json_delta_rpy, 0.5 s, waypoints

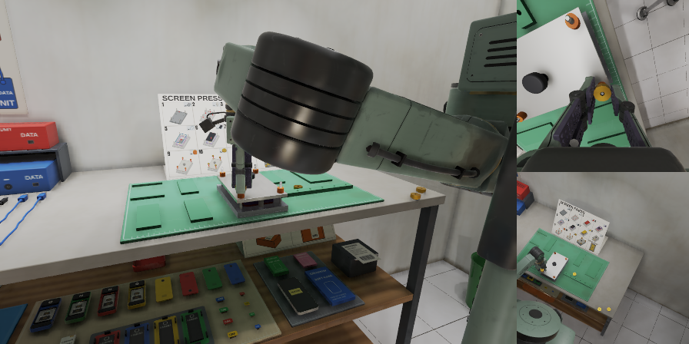R 529 294 86, 0 0 -100, -93 36 0, 23. Base. Camera -40 462 284, 90 -33 -28, -34 -94 1

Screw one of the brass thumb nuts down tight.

{"arm": {"position": {"x": 0.8, "y": -0.3, "z": -0.1}, "rotation": {"roll": 0.0, "pitch": 0.0, "yaw": -60.8}, "grip": 0.10}, "base": {"forward": 0.2, "left": 0.0, "turn_left": 0.0}}
